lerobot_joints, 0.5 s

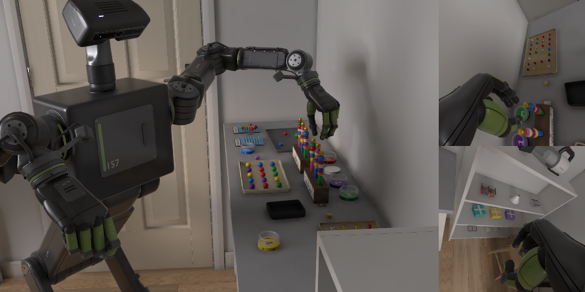R joints 80 80 -55 132 81 -82 43, 389 -284 239, 0 1 -100, 99 16 1, 13, tips 17 27 106, 18 67 107, 7 44 74, -10 40 66, -21 39 60. L joints 69 123 -68 107 119 -57 -29, 274 549 206, 0 0 -100, -98 19 0, 22, tips 15 -28 124, 24 -64 126, 6 -65 125, -10 -40 66, -21 -39 59. Torso joints 374. Base. Camera 1013 -620 660, -66 67 -34, 72 69 -4
{"right_j1.pos": 80.1, "right_j2.pos": 80.2, "right_j3.pos": -55.3, "right_j4.pos": 132.0, "right_j5.pos": 80.6, "right_j6.pos": -81.8, "right_j7.pos": 42.6, "right_grip.pos": 13, "right_thumb_x.pos": 17.2, "right_thumb_y.pos": 27.2, "right_thumb_z.pos": 106.5, "right_index_x.pos": 17.5, "right_index_y.pos": 66.6, "right_index_z.pos": 107.5, "right_middle_x.pos": 6.6, "right_middle_y.pos": 43.7, "right_middle_z.pos": 74.1, "right_ring_x.pos": -9.6, "right_ring_y.pos": 40.0, "right_ring_z.pos": 65.9, "right_little_x.pos": -21.4, "right_little_y.pos": 38.5, "right_little_z.pos": 59.9, "left_j1.pos": 68.9, "left_j2.pos": 123.2, "left_j3.pos": -67.9, "left_j4.pos": 107.4, "left_j5.pos": 118.9, "left_j6.pos": -57.4, "left_j7.pos": -29.3, "left_grip.pos": 22, "left_thumb_x.pos": 15.2, "left_thumb_y.pos": -28.3, "left_thumb_z.pos": 124.5, "left_index_x.pos": 23.9, "left_index_y.pos": -64.5, "left_index_z.pos": 125.7, "left_middle_x.pos": 6.1, "left_middle_y.pos": -65.3, "left_middle_z.pos": 125.5, "left_ring_x.pos": -9.9, "left_ring_y.pos": -40.4, "left_ring_z.pos": 65.8, "left_little_x.pos": -21.5, "left_little_y.pos": -39.3, "left_little_z.pos": 59.2, "t1.pos": 373.9, "forward.pos": 0.0, "left.pos": 0.0, "turn_left.pos": 0.0}

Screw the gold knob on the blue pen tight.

{"right_j1.pos": 80.1, "right_j2.pos": 80.2, "right_j3.pos": -55.3, "right_j4.pos": 132.0, "right_j5.pos": 80.6, "right_j6.pos": -81.7, "right_j7.pos": 42.6, "right_grip.pos": 14, "right_thumb_x.pos": 17.1, "right_thumb_y.pos": 26.6, "right_thumb_z.pos": 106.4, "right_index_x.pos": 17.5, "right_index_y.pos": 66.6, "right_index_z.pos": 107.4, "right_middle_x.pos": 6.6, "right_middle_y.pos": 43.8, "right_middle_z.pos": 73.6, "right_ring_x.pos": -9.6, "right_ring_y.pos": 40.6, "right_ring_z.pos": 65.4, "right_little_x.pos": -21.3, "right_little_y.pos": 38.6, "right_little_z.pos": 59.9, "left_j1.pos": 53.3, "left_j2.pos": 132.5, "left_j3.pos": -62.9, "left_j4.pos": 120.3, "left_j5.pos": 96.7, "left_j6.pos": -41.3, "left_j7.pos": 21.2, "left_grip.pos": 22, "left_thumb_x.pos": 15.4, "left_thumb_y.pos": -27.8, "left_thumb_z.pos": 124.5, "left_index_x.pos": 23.8, "left_index_y.pos": -65.0, "left_index_z.pos": 125.7, "left_middle_x.pos": 6.0, "left_middle_y.pos": -64.6, "left_middle_z.pos": 125.5, "left_ring_x.pos": -10.0, "left_ring_y.pos": -40.5, "left_ring_z.pos": 66.0, "left_little_x.pos": -21.2, "left_little_y.pos": -39.3, "left_little_z.pos": 59.1, "t1.pos": 373.8, "forward.pos": -0.1, "left.pos": 0.1, "turn_left.pos": 0.0}
